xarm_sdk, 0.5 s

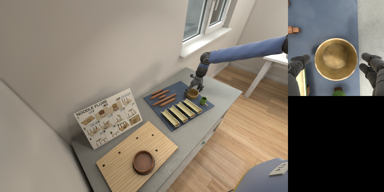R 728 -591 847, 14 -4 -99, -27 -96 1, 131, tips 0 -79 177, 15 75 178, -15 74 178. Base. Camera 279 275 1678, 59 -41 -69, -62 -78 -7
arm.set_servo_cartesian([728.4, -591.2, 846.9, 179.7, -8.3, -15.6])
arm.set_gripper_position(730)
arm.move_thumb(0.0, -78.7, 176.6)
arm.move_index(15.2, 75.4, 178.0)
arm.move_middle(-15.2, 73.8, 177.8)
base.move(0.0, 0.0, 0.0)

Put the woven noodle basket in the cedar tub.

arm.set_servo_cartesian([728.5, -590.9, 842.9, 179.7, -8.4, -15.6])
arm.set_gripper_position(635)
arm.move_thumb(0.0, -71.6, 176.7)
arm.move_index(15.2, 65.1, 177.9)
arm.move_middle(-15.2, 62.3, 177.7)
